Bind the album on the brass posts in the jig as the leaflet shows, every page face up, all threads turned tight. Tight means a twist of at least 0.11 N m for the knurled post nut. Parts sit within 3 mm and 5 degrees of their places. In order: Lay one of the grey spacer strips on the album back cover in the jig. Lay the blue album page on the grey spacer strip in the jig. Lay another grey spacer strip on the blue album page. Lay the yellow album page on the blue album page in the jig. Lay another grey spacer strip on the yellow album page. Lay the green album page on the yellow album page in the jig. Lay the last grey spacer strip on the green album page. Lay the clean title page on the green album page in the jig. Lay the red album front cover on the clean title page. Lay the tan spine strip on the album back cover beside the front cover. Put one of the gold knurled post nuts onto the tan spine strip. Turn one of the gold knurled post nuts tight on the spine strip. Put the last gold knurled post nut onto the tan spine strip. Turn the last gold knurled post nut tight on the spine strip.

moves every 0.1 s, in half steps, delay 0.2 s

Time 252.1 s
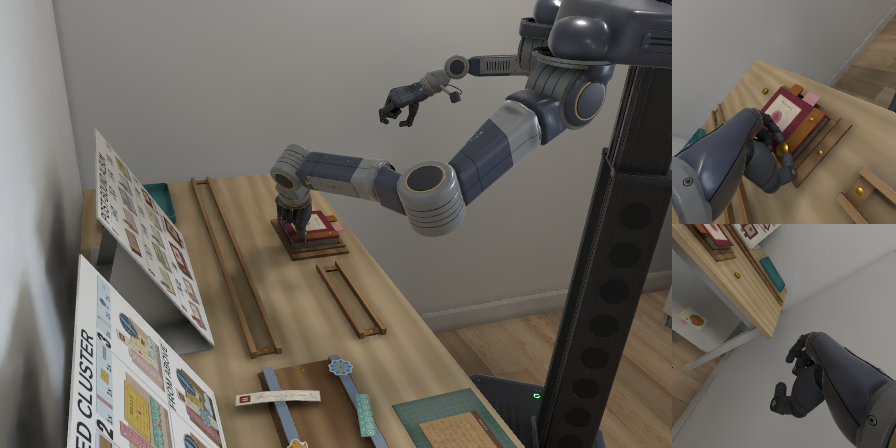C526 R547620667471593524408480467020t516523606i517572607m506544574r490540566l479539559e662571663 L489647542500600500501500400009t519470607i518438608m506455563r490458556l478458551e542588465

hold
hold
hold
L502498499500500500500
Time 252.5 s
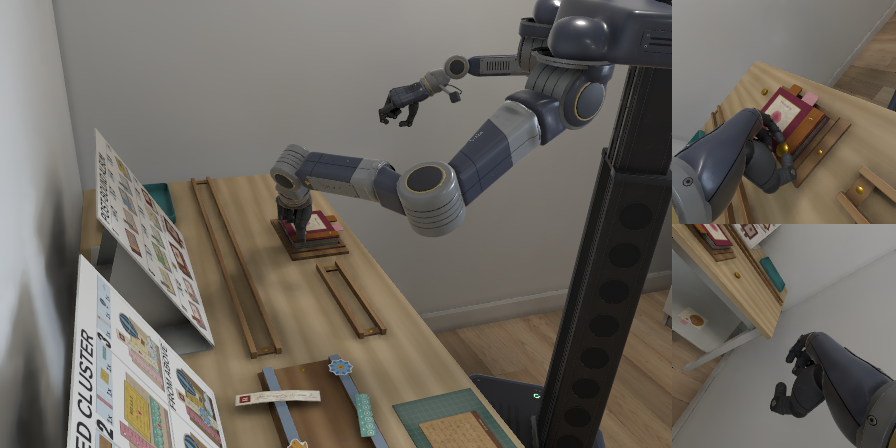C526 R547620667471593524408480467020t516523606i517572607m506544574r490540566l479539559e662571663 L489647542500600500500500400009t518470607i518438608m506455563r490458556l478458551e542588465

hold
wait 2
Lt499492497r500499500
L499500498500496500500t500496498i501505497
L496500498500492500500t500501500i500499500r500501500
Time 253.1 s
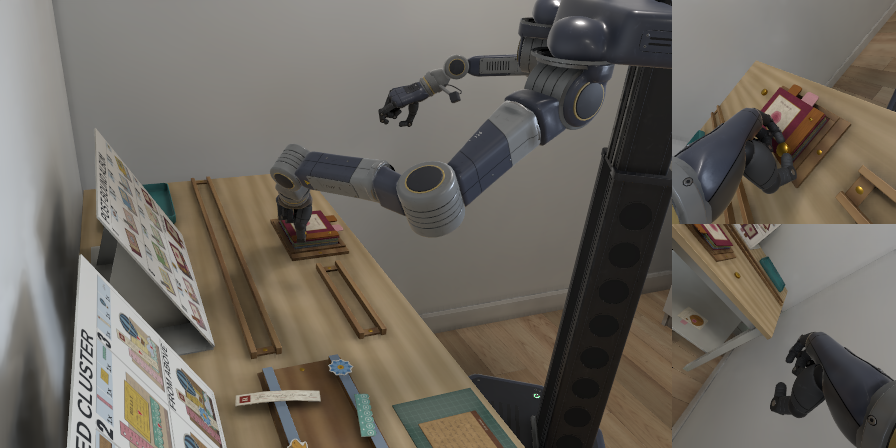C526 R547620667471593524408480467020t516523606i517572607m506544574r490540566l479539559e662571663 L489647542500600500500500400009t518470607i518438608m506455563r490458556l478458551e542588464

L493500498500488500500t500502500i500498500r500501500
L496500498500480500500t499503500i499497500
L499498498500454500500t499504500i499496500
L503498497500430500500t499504500e534524473
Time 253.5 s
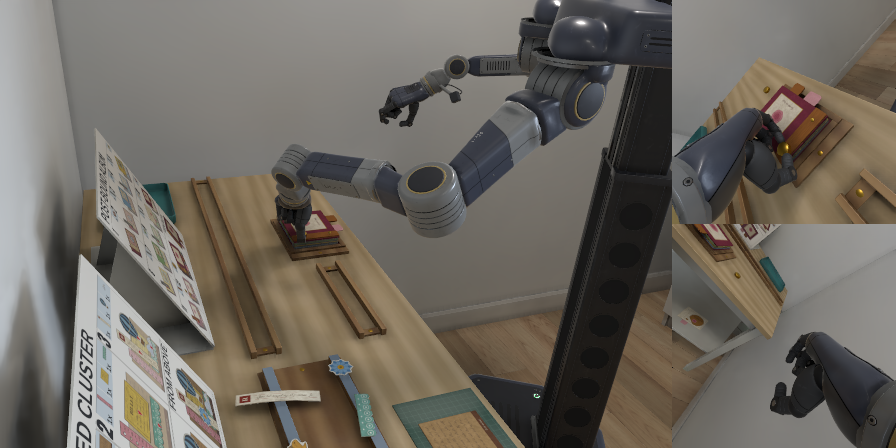C526 R547620667471593524408480467020t516523606i517572607m506544574r490540566l479539559e662571663 L488647542500600500507500400011t519472607i518436608m506455563r490458556l478458551e543588463

L506498498502420499500t500502500i500497500m500500502r500500501l500501501e546548486
L504498499502420499500t500500499m500501506r500502503l500502504
L503498500500418500500r500501506l500501503
L503498500500414500500t500499500m500500506l501502503
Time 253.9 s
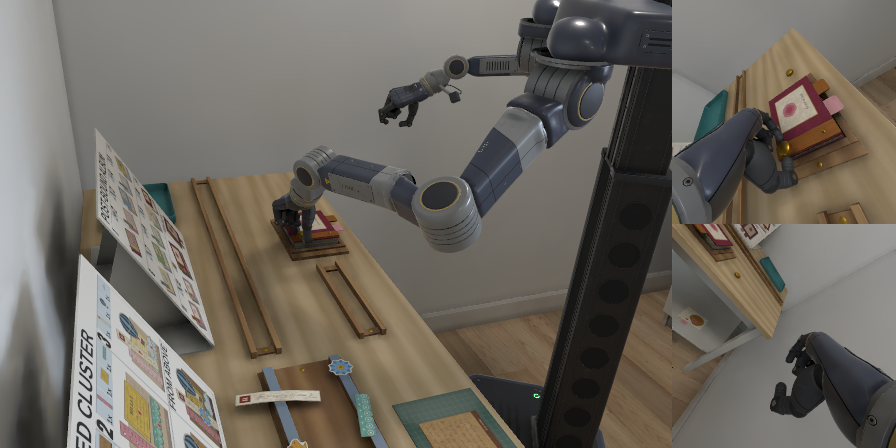C526 R547620667471593524408480467020t516523606i517572607m506544574r490540566l479539559e662571663 L488648542501600500556499417017t518475607i517432608m506455564r490458557l478459552e552596460

L502498499500410500500m500500506r500500503l501501504
L503500497498406501500r500500502
L503500497498402501500r500500502
L503500497499398498500m500500501r500500502l500500502e476520582
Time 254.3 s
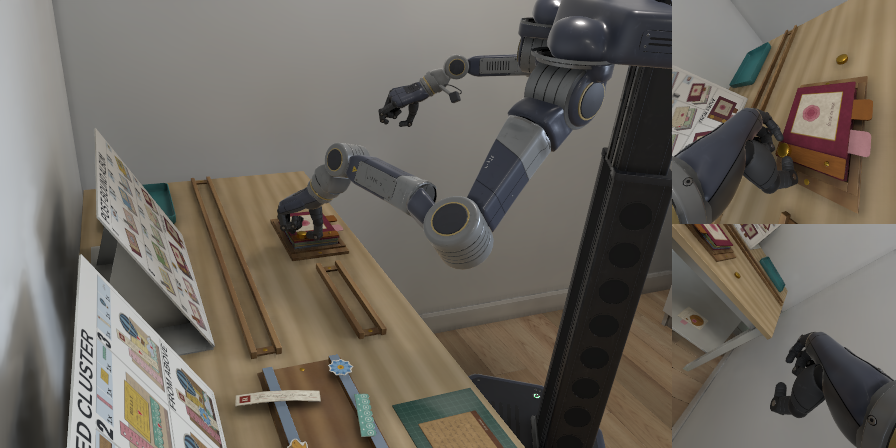C526 R547620667471593524408480467020t516523606i517572607m506544574r490540566l479539559e662571663 L488647541501600500595499468016t518475607i517432608m506456572r490460562l479461557e555605468

L503502497499398498500m500500501r500500502
L504502499497398500500r500500502e460494591
L506502498499398498500
L504500499499398498500e458474592
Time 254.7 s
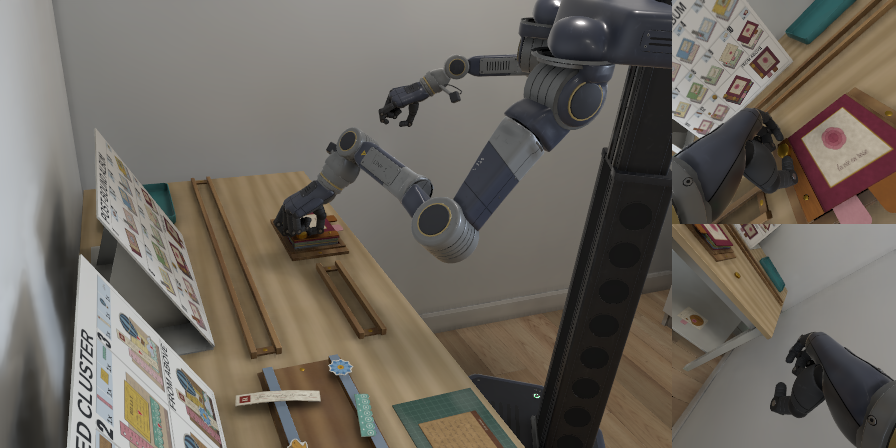C526 R547620667471593524408480467020t516523606i517572607m506544574r490540566l479539559e662571663 L488647541500600501591500542015t518474607i517432608m506456574r490460565l479461559e550608486

L504502499497402497500t500496500i500504500
L504498499499426498500t500489500i501506500
L506500500499458498500t500495500
L503498497500482500500t500502499i501506499
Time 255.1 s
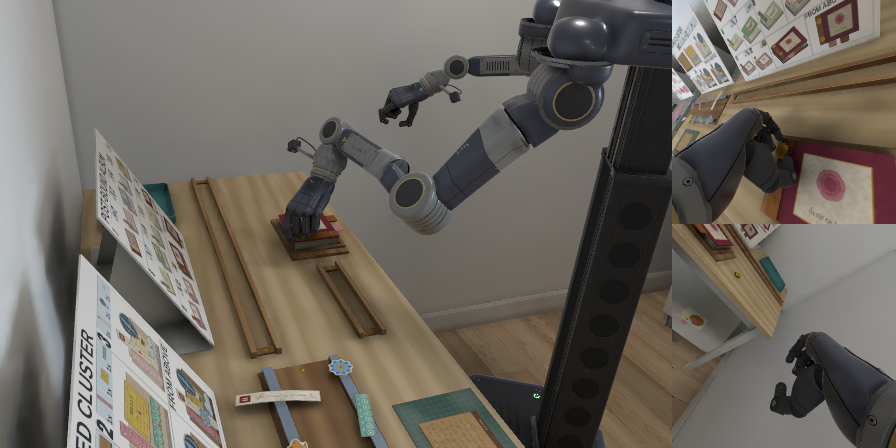C526 R547620667471593524408480467020t516523606i517572607m506544574r490540566l479539559e662571663 L489647541500600500546500589015t518474607i517432608m506456574r490460566l479461559e544604500

L502500496500500500500t500503498i500503498
L500500497500542500500t500497497i500505497m500500498r500500498l500499499e505506464
L500498497500584500500t501491496i501506496m500500497r500500497l501500497
L502498496500604500500t501491497i501507497m500500497
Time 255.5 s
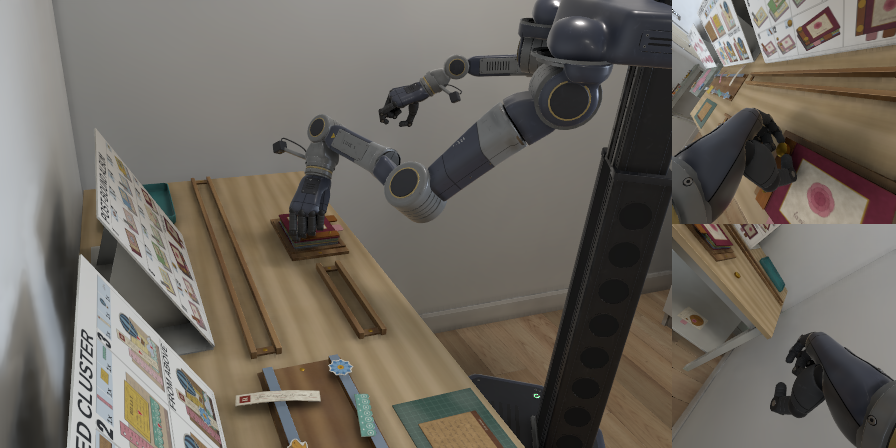C526 R547620667471593524408480467020t516523606i517572607m506544574r490540566l479539559e662571663 L489647542500600500533500595010t517472606i518438608m506456574r490460566l479461559e543603502

L500498497500608500500t501490496i502509496m500500497r500500497l501499497e531516401
L500498497500608500500m500500497r500500497l501500497
L499498498500608500500t500490496m500500497e535498403
L499498498501608502500m500500497r500500497l500500498
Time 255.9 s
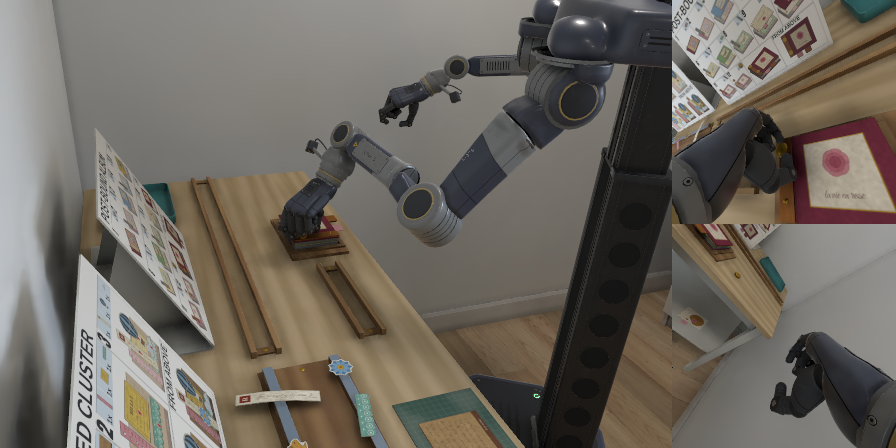C526 R547620667471593524408480467020t516523606i517572607m506544574r490540566l479539559e662571663 L489647541500600499589500545008t519470607i518438608m506456570r490460562l479460556e550607482

L499498498503608500500e519472415
L499498498501602502500m500500497r499499497l500499498
L499500498501594502500
L496500498502588499500m500500497l500499498
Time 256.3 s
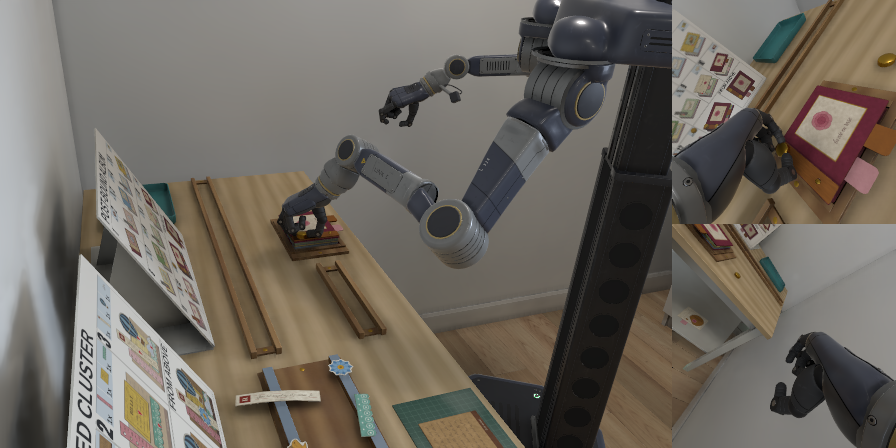C526 R547620667471593524408480467020t516523606i517572607m506544574r490540566l479539559e662571663 L489648542501600499597499476008t518470607i519438608m506456567r491460559l479460554e554604468

L496500498502582499500
L495500497501580502500t499491496m500499498r500499499l500499499
L495500497501582502500
L493502498500584500500
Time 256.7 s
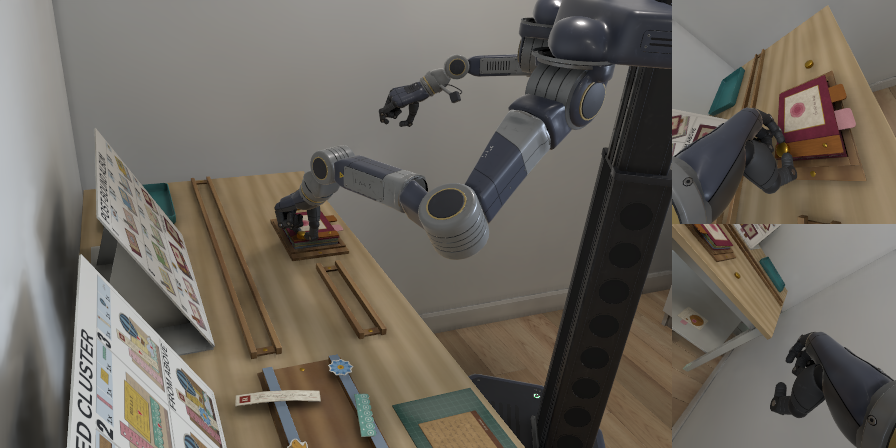C526 R547620667471593524408480467020t516523606i517572607m506544574r490540566l479539559e662571663 L489648542501600499554498416008t519470607i519438608m506456564r490459557l479459551e549592459

L493500498502572499500r500499499
L494500500503540500500
hold
hold
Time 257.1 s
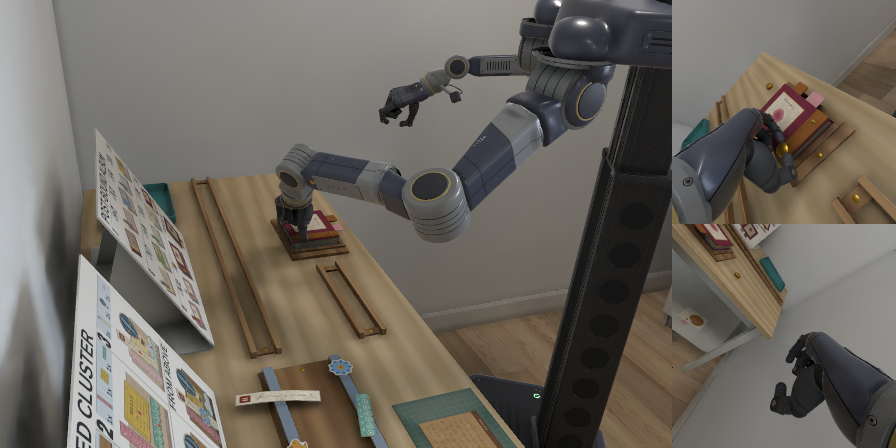C526 R547620667471593524408480467020t516523606i517572607m506544574r490540566l479539559e662571663 L489647542501600499505499400009t519470607i519438608m506455563r490458556l478459551e544590465

L502500499500500500500
hold
hold
hold
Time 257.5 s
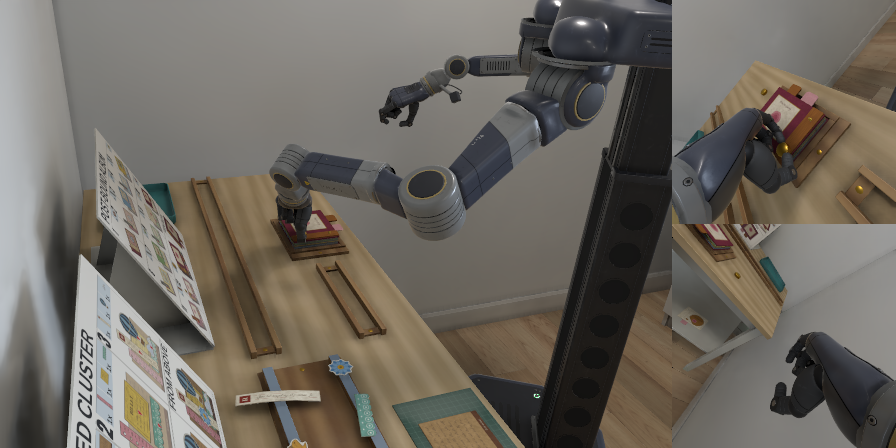C526 R547620667471593524408480467020t516523606i517572607m506544574r490540566l479539559e662571663 L489647542500600500500500400009t518470607i519438608m506455563r490458556l478459551e543590466

L502498499
hold
hold
hold
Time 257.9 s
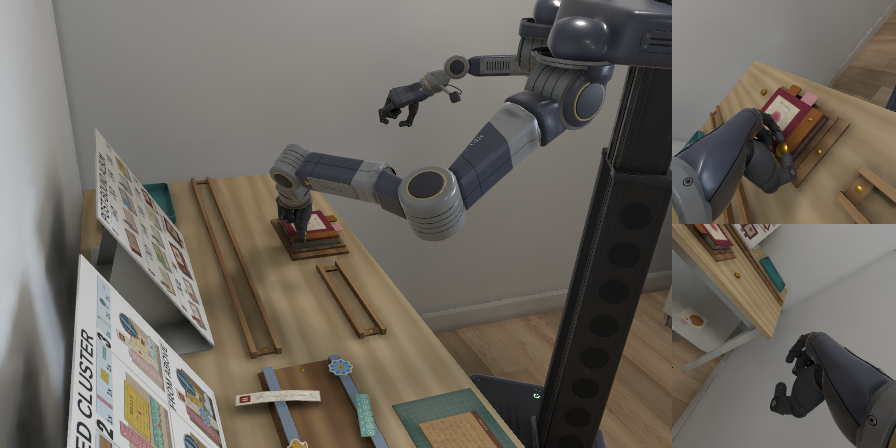C526 R547620667471593524408480467020t516523606i517572607m506544574r490540566l479539559e662571663 L489647542500600500500500400009t518470607i519438608m506455563r490458556l478459551e543590466

hold
L496500498500498500500t500495498i500506498
L493500498500494500500t500499500i500501500
L492500499501488502500t500501500i500499500
L493500498501478502500t499503500i500497500
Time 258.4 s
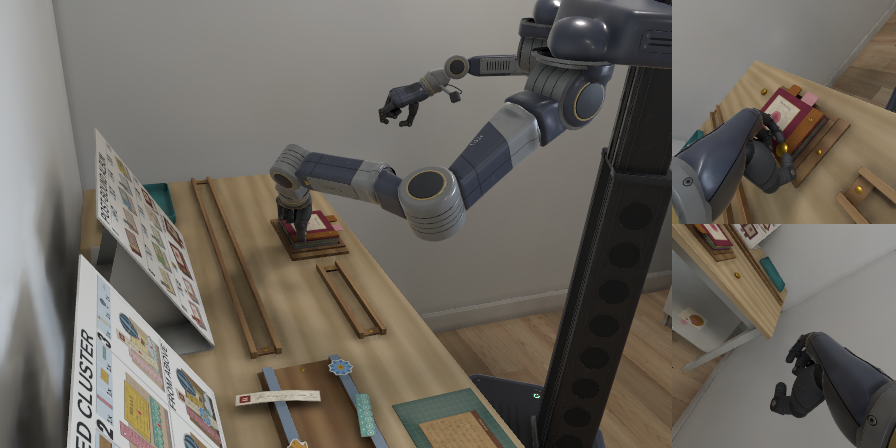C526 R547620667471593524408480467020t516523606i517572607m506544574r490540566l479539559e662571663 L489647542501600500502500400009t518470607i518438608m506455563r490458556l478459551e543590466

L497500497501452502500t499504501i500496500
L503500497500428500500t499504500i500496500e540528473
L506498498502418499500t500502500m500501503r500501502l500501501
L504496499502416499500i499498500m500501507r500501504l500501503
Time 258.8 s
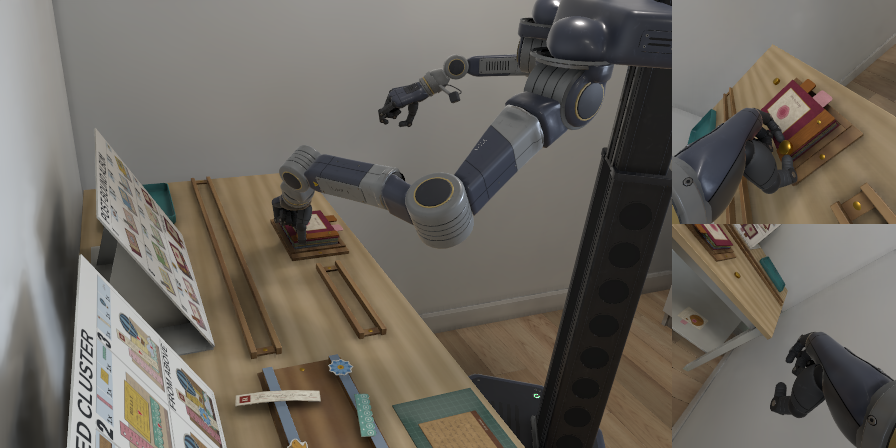C526 R546621667472593524408480467020t516523606i517572607m506544574r490540566l479539559e662571663 L488648542500600500528500404014t518473608i518435608m506455563r490458556l478459551e546592463

L503496500500414500500t500499499m500502507r500503505l501503504
L502498499500412500500m500500506r500501506l501501505
L502500499501408502500m500500505
L502500499500404500500r500499503l500500503
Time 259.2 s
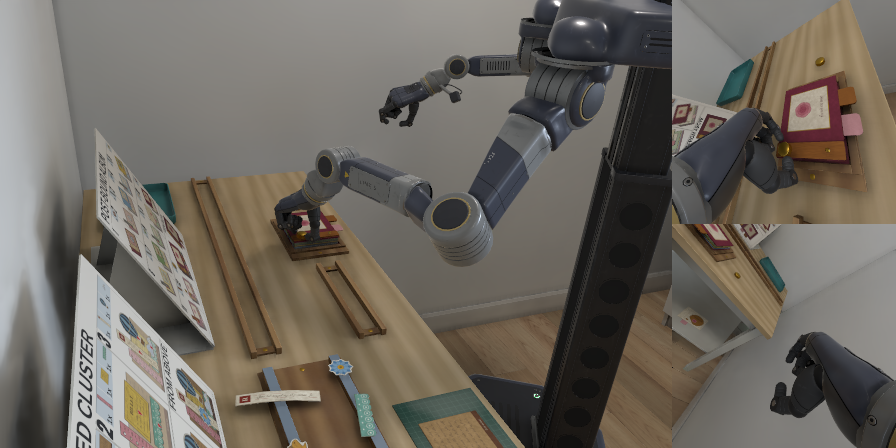C526 R547620667471593524408480467020t516523606i517572607m506544574r490540566l479539559e662571663 L488647541500600500580500440015t518474607i517432608m506457570r490460560l479461554e554599461

L504500499499400498500r500500502e488532574
L503502497499398498500r500500502l500500502
L503502497499398498500e464504587
L503502497499398498500r500500501
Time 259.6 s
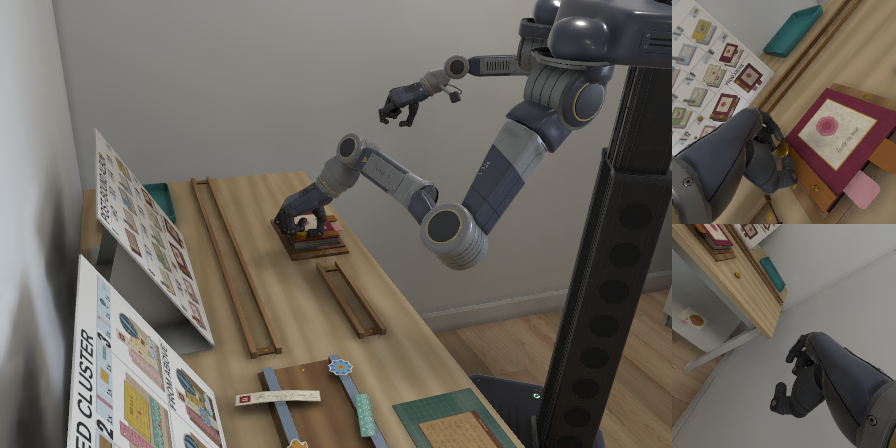C526 R547620667471593524408480467020t516523606i517572607m506544574r490540566l479539559e662571663 L488647541500600501600500508015t518474607i517432608m506457574r490460564l479461558e555608473

L503500497497398500500
L506502498499398498500e462476594
L504500499499406498500i500506500
L504498499499432498500
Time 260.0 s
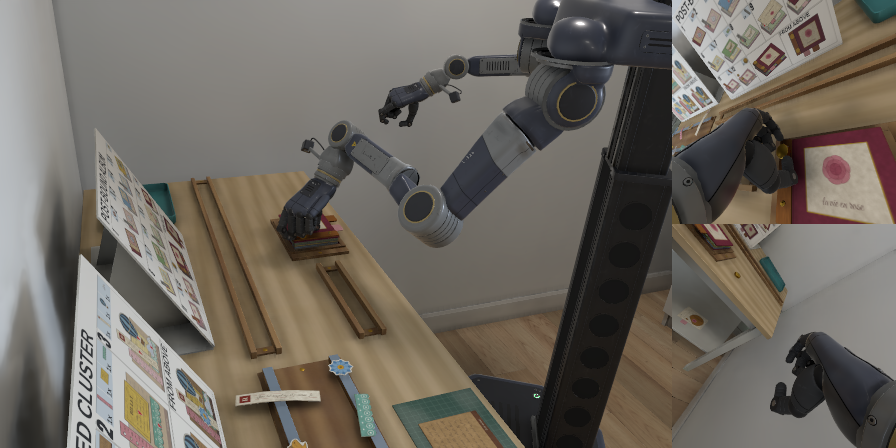C526 R547620667471593524408480467020t516523606i517572607m506544574r490540566l479539559e662571663 L488648541499600501559500581015t518474607i517432608m506457574r490460566l479461559e546607497

L504500499500462497500
L503500497i501506500
L503498497500508500500i501506500
L500500497500550500500t499499500i500501499
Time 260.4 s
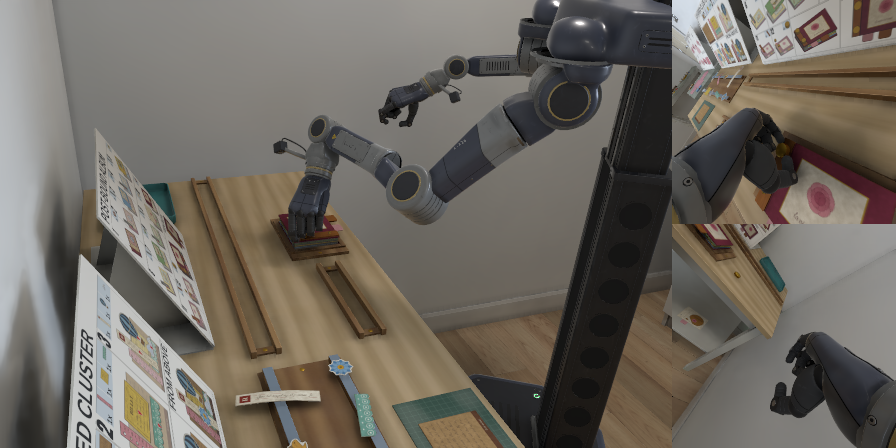C526 R547620667471593524408480467020t516523606i517572607m506544574r490540566l479539559e662571663 L489647542500600500529500596012t518474607i518437608m506457574r490460566l479461559e544604505

L500500497500590500500t500496499i501502497m500500499r500500499e521522423
L502500499500606500500t500492497i501505496m500500497r500500497l500500497
L503500497500608500500t500490496i501508496l501500497e536518405
L500498497500608503500t500492496m500500497r500500497
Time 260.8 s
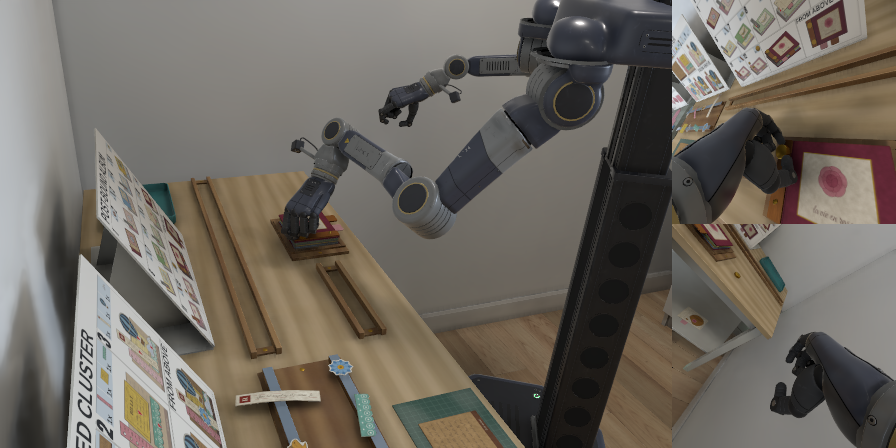C526 R547620667471593524408480467020t516523606i517572607m506544574r490540566l479539559e662571663 L489648542500600500568500573009t518472607i518440607m506457573r490460565l479461559e546607497

L500498497500608503500t499491496i502510495m500500497r500500497l501499498e539502408
L499500496500608500500i502511495m500500497l500500498
L497500497500606500500m500500497r500500497l500500498e515472420
L497500497501600502500m500500497r500500497l500500498
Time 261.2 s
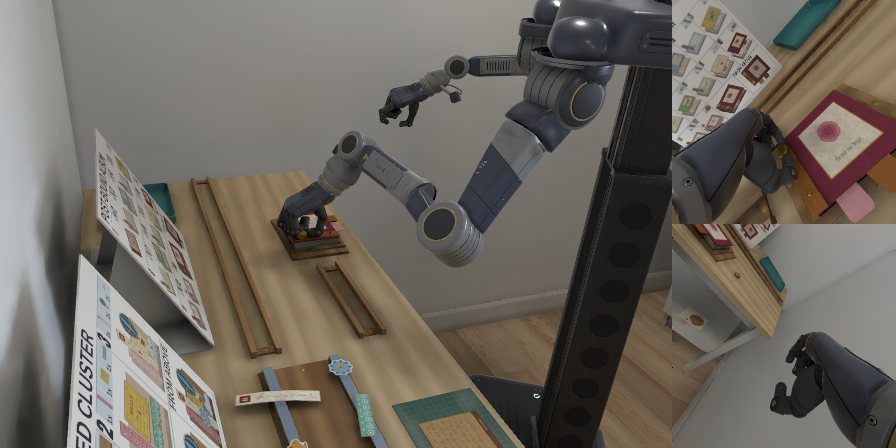C526 R547620667471593524408480467020t516523606i517572607m506544574r490540566l479539559e662571663 L489648542501600499600499491008t519471607i518439608m506457569r490460561l479460555e556608472

L496500495501596502500
L496502495500590500500m500500497r500499498l500499498
L495502494500584500500
L493502495500582500500
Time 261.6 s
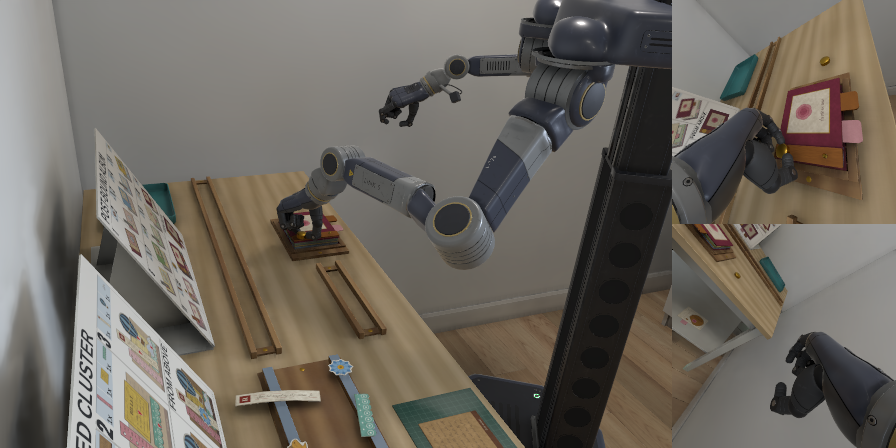C526 R547620667471593524408480467020t516523606i517572607m506544574r490540566l479539559e662571663 L489648542500600499568499426008t520471607i518439608m507457566r490460558l479460553e553598461

L492502494501586502500t497492495m500499498r499499499l500499499
L490502495501586502500
L492502497503558500500
L492502497502524499500m500499500r500499499
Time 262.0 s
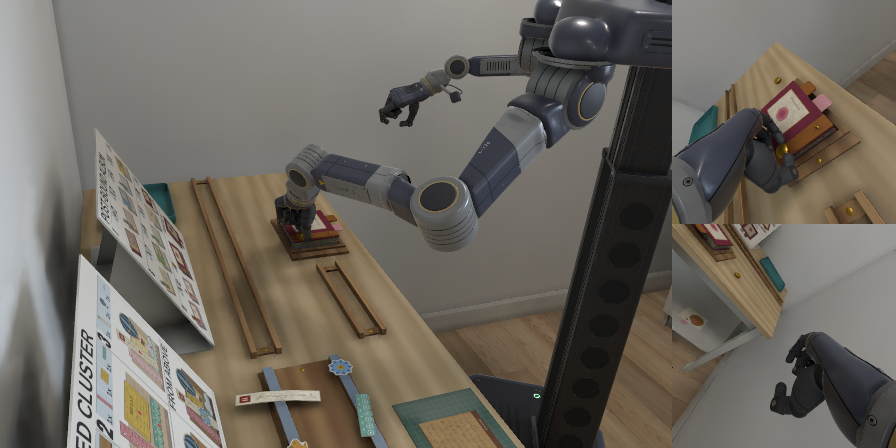C526 R547620667471593524408480467020t516523606i517572607m506544574r490540566l479539559e662571663 L489647542500600499510499400008t521471607i518439608m507456563r490458557l478459552e545592465

L493502498500504500500
hold
hold
L500500500500500500500
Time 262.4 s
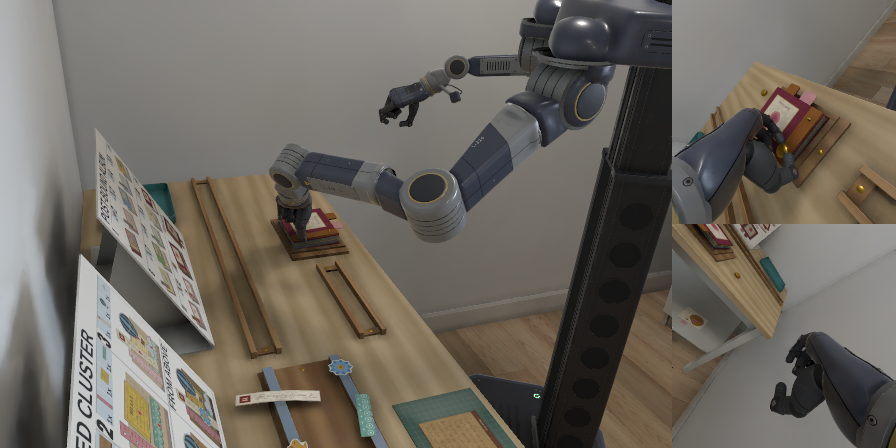C526 R547620667471593524408480467020t516523606i517572607m506544574r490540566l479539559e662571663 L489647542500600500499500400009t521471607i518439608m507455563r490458556l478458551e544592467

hold
L499500498
hold
L502498499500500500500t495492495i502511494r500499499
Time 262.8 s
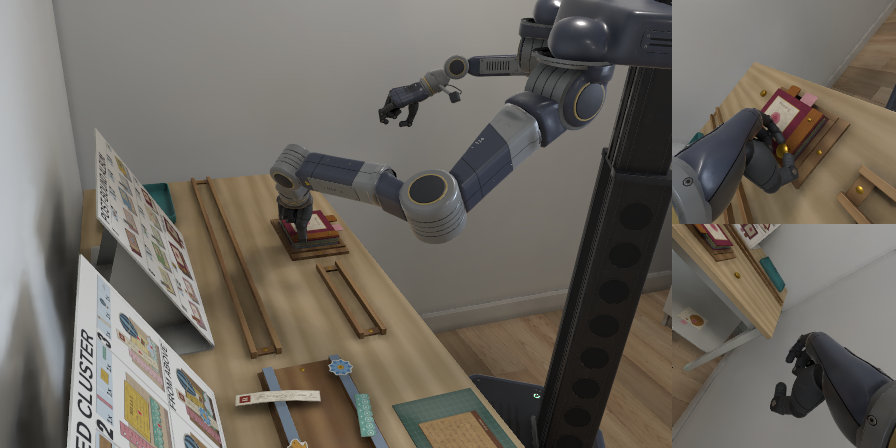C526 R547620667471593524408480467020t516523606i517572607m506544574r490540566l479539559e662571663 L489647542500600500498500400009t520471607i518439608m507455563r490458556l478458551e544592466

hold
hold
hold
hold
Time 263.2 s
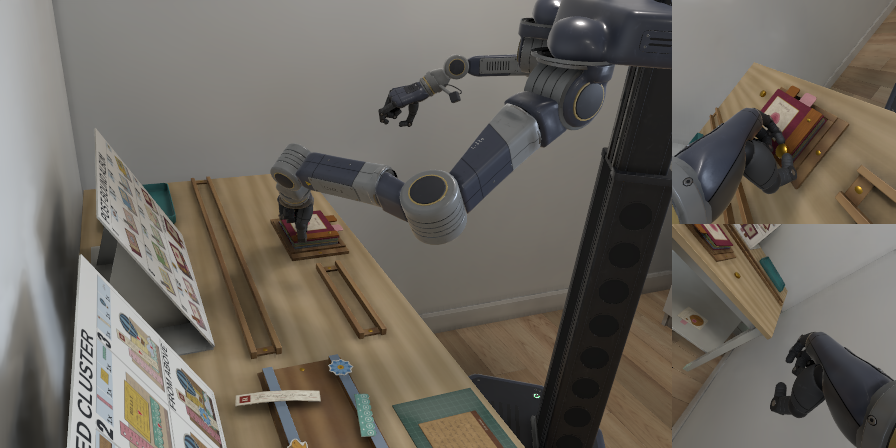C526 R547620667471593524408480467020t516523606i517572607m506544574r490540566l479539559e662571663 L490647542500600500498500400009t518470607i518439609m507455563r490457556l478458551e544592466

L502498499500500500500
hold
hold
hold
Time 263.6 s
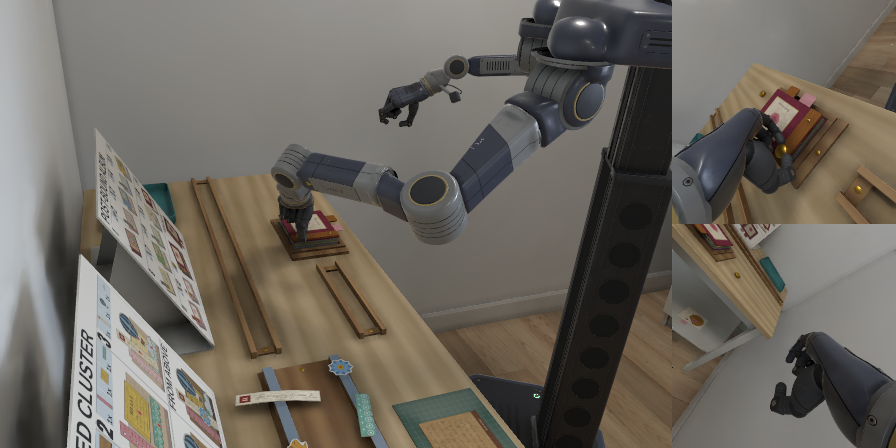C526 R547620667471593524408480467020t516523606i517572607m506544574r490540566l479539559e662571663 L490647542499600500498500400009t517470607i518439609m507455563r490457556l478458551e544592466

L493500498500496500500t499495497i502508496
L487502498500492500500t500499499i501502499
L486504496500486500500t500501500i500499500
L489506496500478500500t499503500i499497500
L493506495499452498500t498504500i499496500
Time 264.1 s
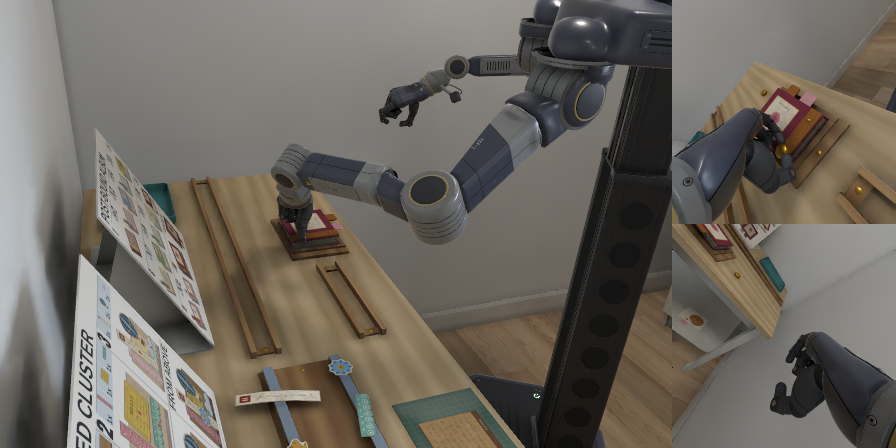C526 R547620667471593524408480467020t516523606i517572607m506544574r490540566l479539559e662571663 L489647542500600500502500400009t518471607i519439608m507455563r490457556l478458551e545592466

L499502496499426498500t499505499i499494500m500500501r500501501l500500501e541530474
L506498498503416500500t500502500m500501505r500502504
L506496498501414502500t500500499m500500506l501502505
L504496499500412500500m500500506r500501507l500501503
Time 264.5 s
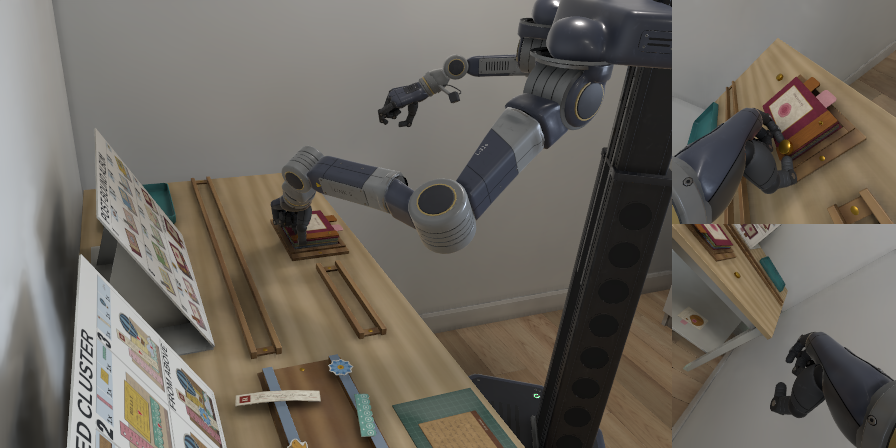C526 R546621667472593524408480467020t516523606i517572607m506544574r490540566l479539559e662571663 L487649542501600499542499409017t517475607i517434608m507455564r490458556l478458552e552598462

L502498499500410500500t500499499m500500506r500501505l501503504
L502498499500406500500t500499500i500501500m500501505r500500504l501502503
L503500497500400500500r500500502
L503500497500396500500r500500502l500500502
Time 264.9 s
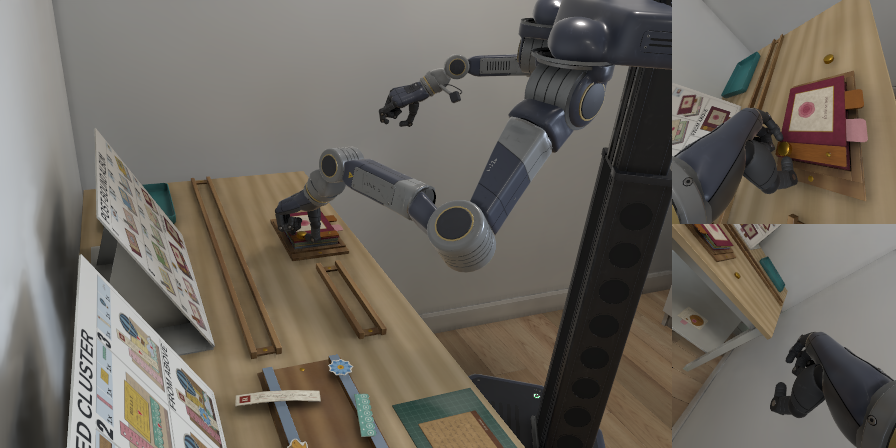C526 R547620667471593524408480467020t516523606i517572607m506544574r490540566l479539559e662571663 L488648541500600500589500455016t517475606i517431608m507456572r490460563l479461556e558607467

L503502497499394498500e469510583
L503502497499394498500m500500501
L503502497497394500500r500500501l500499501
L504502499496400498500i501504500e457478591
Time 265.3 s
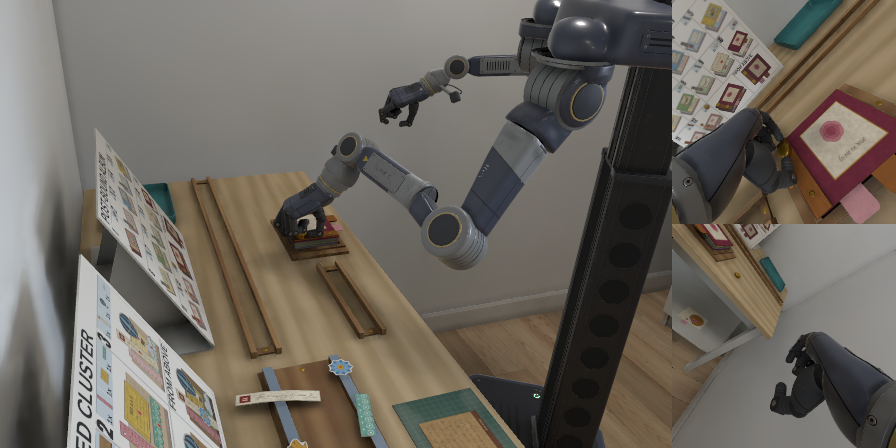C526 R547620667471593524408480467020t516523606i517572607m506544574r490540566l479539559e662571663 L488648541500600501595500531015t517475607i517433608m507456574r490460565l479462558e553611484

L504502499497426497500i501505500
L504502499499458498500
L506500498500482500500t501496499i500502499m500500499
L503500497t502489496i501507496m500500497r500500497l500500498
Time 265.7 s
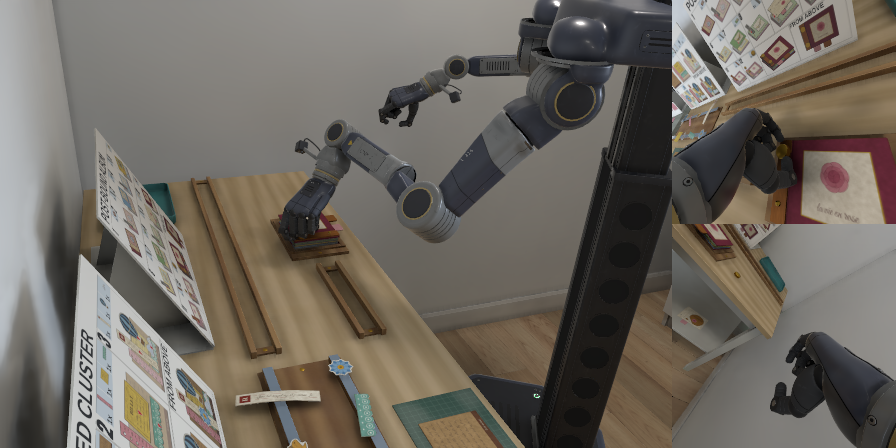C526 R547621667471593524408480467020t516523606i517572607m506544574r490540566l479539559e662571663 L488648541500600500562500579014t516474607i518435608m507456574r490460566l479461559e548608497

Lt502483493i502512493l501500497
L500500497499500498500m500500497r500500497
Lt501484493i502512493m500500497r500500497l501499497
L500500497502506499500m500500497r500500497
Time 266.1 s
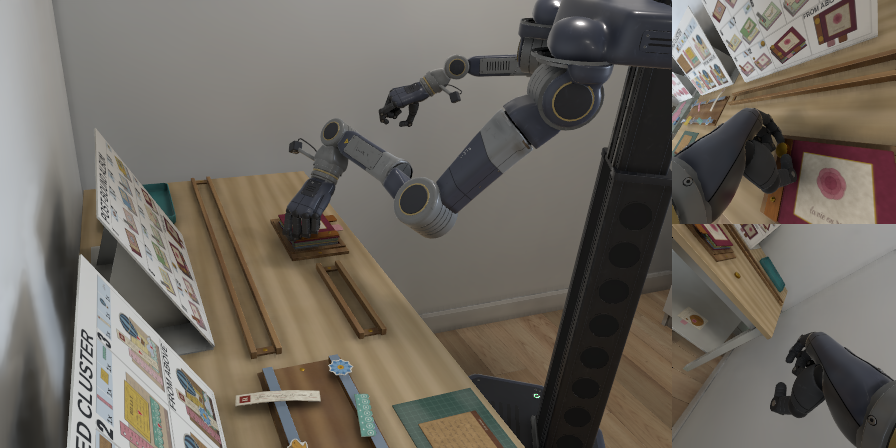C526 R547620667471593524408480467020t516523606i517572607m506544574r490540566l479539559e662571663 L489648541499600500555500584009t517471606i518438606m507456572r490460564l479461558e547608499

L499500496502540499500i503513492m500500497l500500498
L498500494500578500500m500500497r500500497l500500498e525516431
L498500494500596500500
L496500495500600500500m500500497r500499497l500499498e537512415
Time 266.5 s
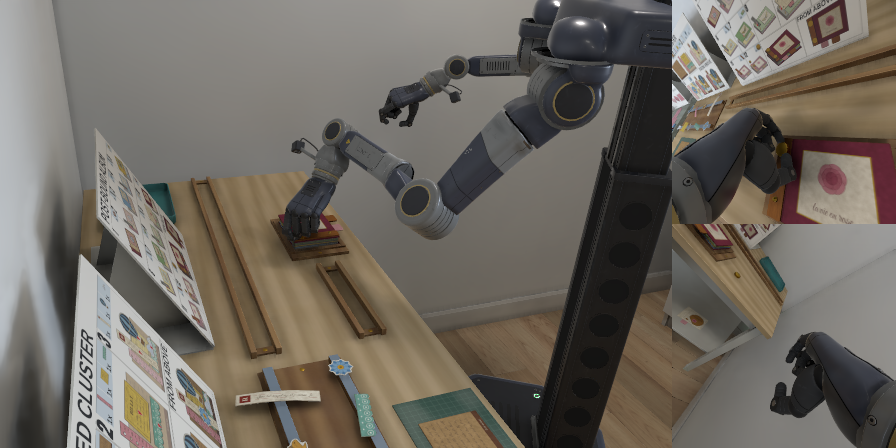C526 R547620667471593524408480467020t516523606i517572607m506544574r490540566l479539559e662571663 L489648541500600500571500571008t518470606i518438607m507456568r490460561l479460554e550609492

L496500498501600502500
L496500498501600502500m500500497r499499498l500499498e531494423
L496498498500600503500
L496498498500600503500
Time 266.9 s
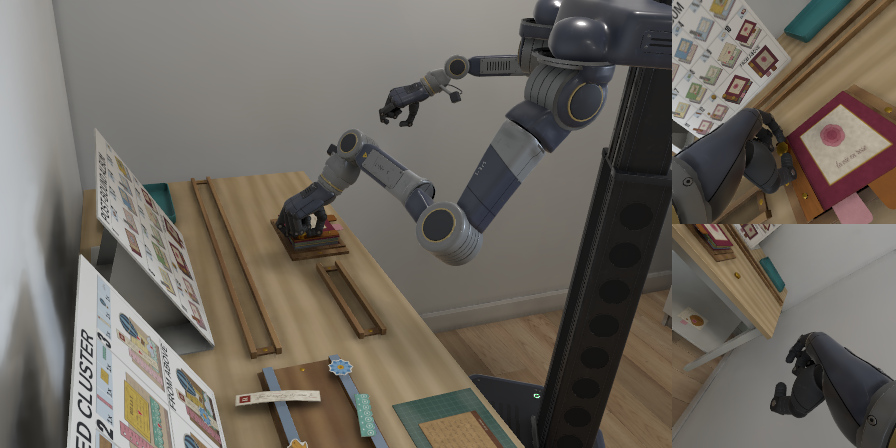C526 R547620667471593524408480467020t516523606i517572607m506544574r490540566l479539559e662571663 L489648541501600500599499514008t518470606i520438607m507456565r491459558l479459552e556611479

L496498498501596502500m500499499r500499499l500499499e484452442
L496500498501592502500
L495500497501588502500
L495500497500586500500
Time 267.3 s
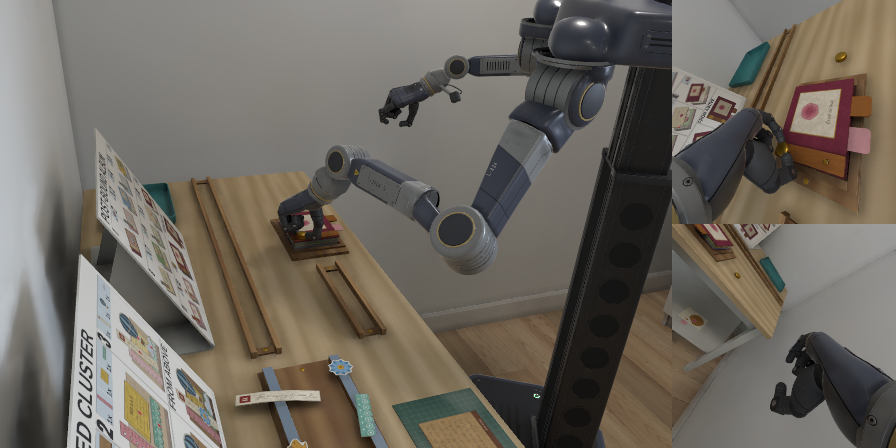C526 R547620667471593524408480467020t516523606i517572607m506544574r490540566l479539559e662571663 L488648542501600499578499437008t519470606i520438607m507456563r490458556l478458551e555602463

L495500497500578500500
L495500497501568502500
L497500497501560502500
L497500497501556502500
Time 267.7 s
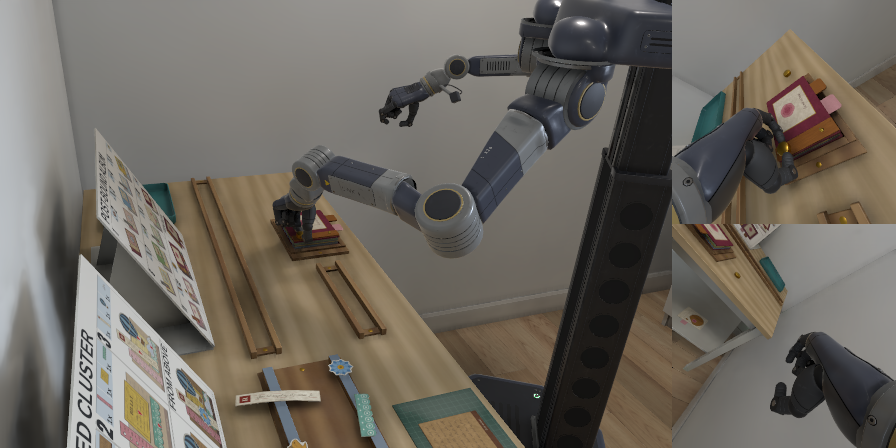C526 R547620667471593524408480467020t516523606i517572607m506544574r490540566l479539559e662571663 L488648542501600499528499404008t520470606i520438607m507455563r490458556l478458551e548595464

L497500497500556500500
L497502497500556500500
L497500497501544502500
L496500495501522502500
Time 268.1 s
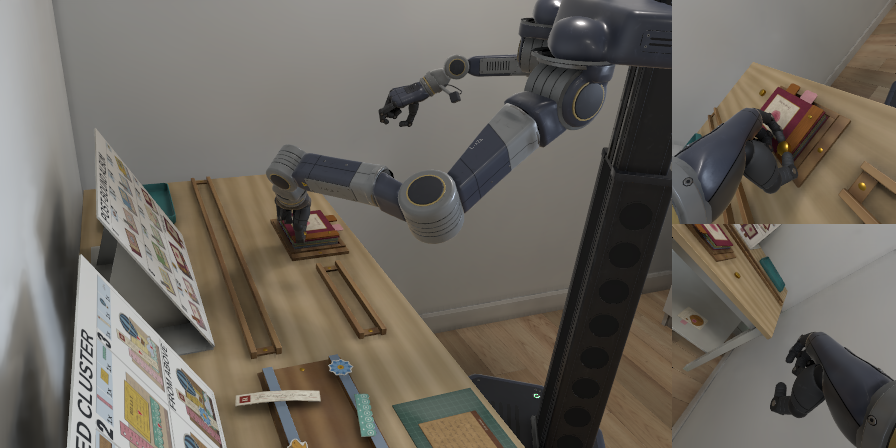C526 R547620667471593524408480467020t516523606i517572607m506544574r490540566l479539559e662571663 L488648542501600499486499401008t520469606i520438607m507455563r490458556l478458551e541591472

hold
hold
L500500497500500500500
hold
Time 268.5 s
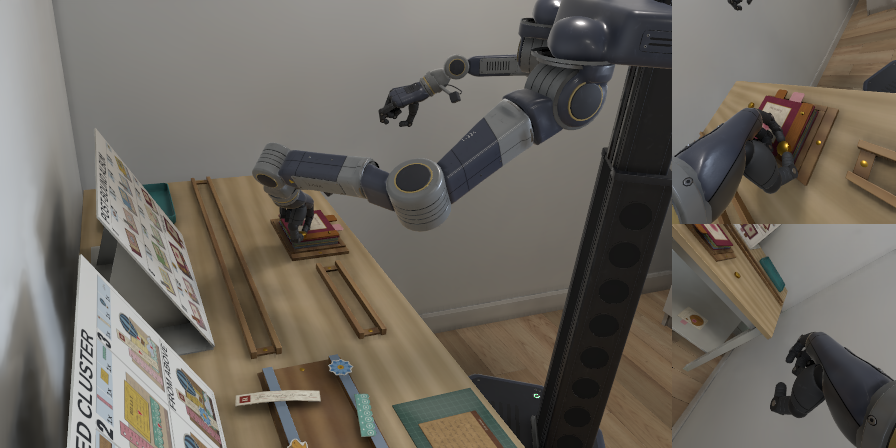C526 R547620667471593524408480467020t516523606i517572607m506544574r490540566l479539559e662571663 L488648542500600500472500404008t520469606i520437607m507455563r490458556l478458551e539591474

hold
hold
L502498499
hold
hold
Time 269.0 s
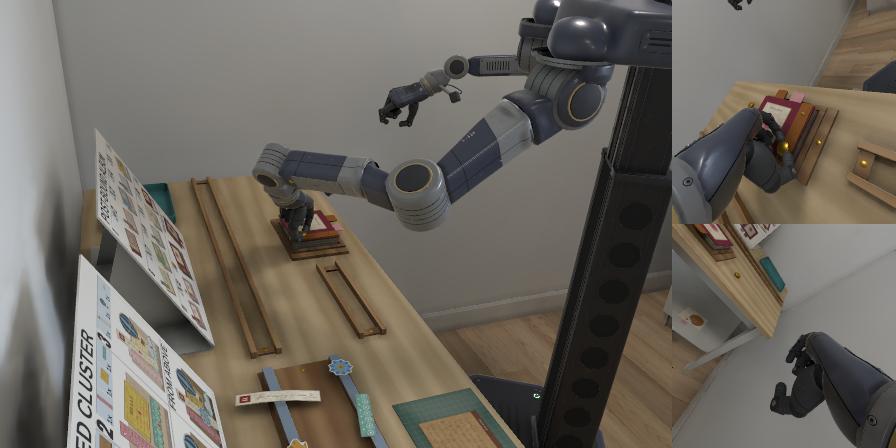C526 R547620667471593524408480467020t516523606i517572607m506544574r490540566l479539559e662571663 L488648543501600500472500404008t520469606i520437607m507455563r490458556l478458551e539591474

hold
Lt498487493r500499500
L497500497500498500500t498494498i500507497
L496500495500496500500t500501500i500500501r500501500
L496498495500490503500t500502500i500498500r500501500
L495498497500480503500t500503500i500497500
L497498497501458502500t500504500i500497499
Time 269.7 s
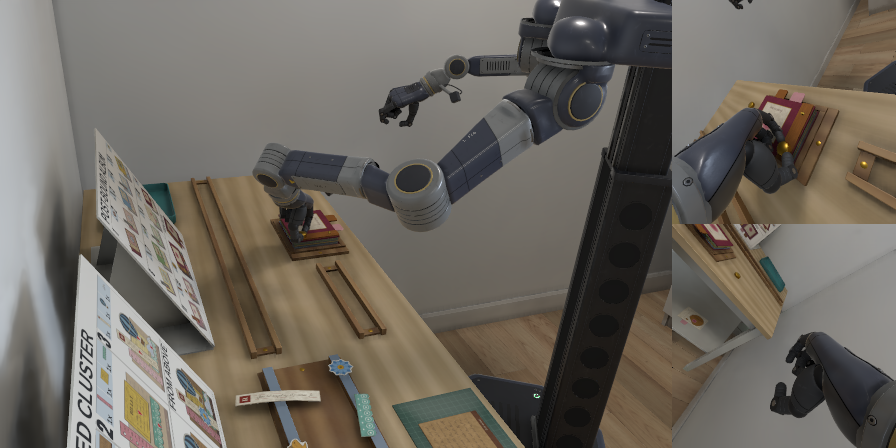C526 R547620667471593524408480467020t516523606i517572607m506544574r490540566l479539559e662571663 L488648542500600500474500403009t520470606i519437607m507455563r490458556l478458550e540591473

L502498496501434502500t500503500
L505498496503424500500i500499500m500500501r500500501l500500501e546524455
L503496497503426500500t498495500i499503501m500501512r500502510l501503509
L502496499502444499500i499509501
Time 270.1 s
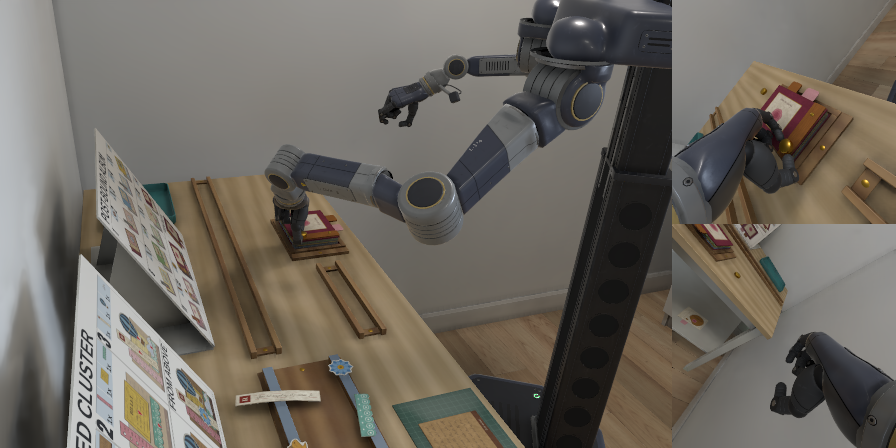C526 R546620667471593524408480467020t516523606i517572607m506544574r490540566l479539559e662571663 L487648542499600499511500401015t520474606i519433607m507455563r490458556l478458550e548596465

L503498500502464499500i499504501r500501508
L503500500500482500500t499500500i499502500
Lt500495497i500504497m500500499r500499499
Lt501488494i502511493m500500497r500500497l500500498
